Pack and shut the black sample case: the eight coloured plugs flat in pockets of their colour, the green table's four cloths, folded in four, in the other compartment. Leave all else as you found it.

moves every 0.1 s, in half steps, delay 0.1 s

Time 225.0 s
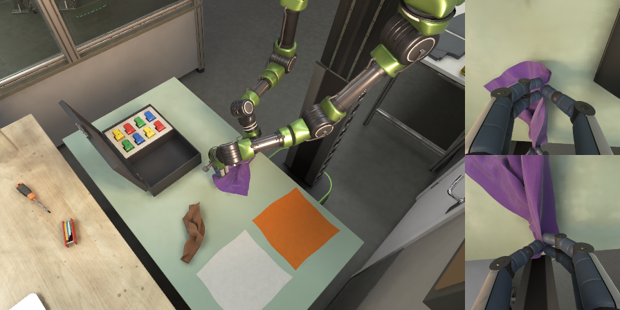C557 R530794450500600500433500574000t500492644i512509646m488508646e565733535 L494791418500600500433500574000t500508644i512492645m488493646e586718431

R541502456 L539490460
R542504458 L541494459
R541506459 L541498459
R541510459 L541498459
R541510459 L541502459
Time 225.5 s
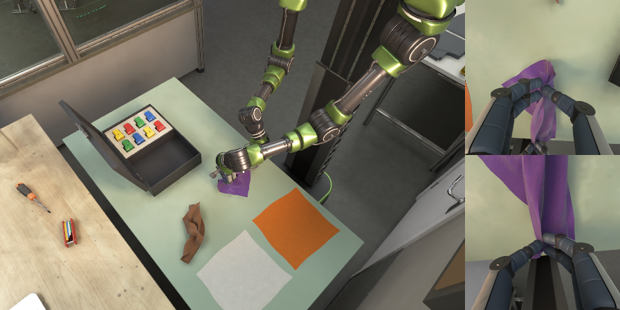C557 R538795441500600500433500574000t500492644i512509646m488509646e563734532 L501790410500600500433500574000t500508644i512492645m488493646e592721430

R541510459 L539504460
R541510459 L538512463
R539510460 L535518465
R534510468 L529522471
R527508475 L522520478
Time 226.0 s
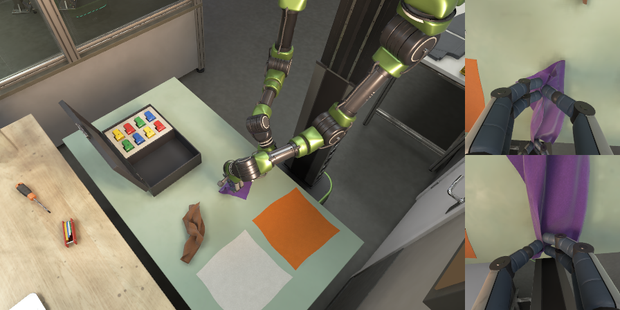C557 R546798432500600501433500574000t500492644i512509646m488509646e560734526 L509792401500600500433500574000t500508644i512492645m488493646e597723427

R517504485 L515512486
hold
R504500500
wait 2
R505500501 L507500503
R512502500 L511504503
